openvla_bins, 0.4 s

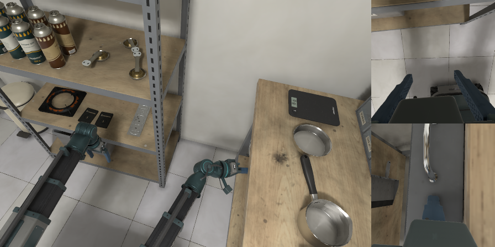R 288 200 972, 91 12 39, 40 -43 -81, 0. L -420 169 1142, -6 59 81, 97 23 -10, 80. Camera 1653, 6 -59 -81

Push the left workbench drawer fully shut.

105 125 129 128 128 128 127 130 128 128 128 128 128 255
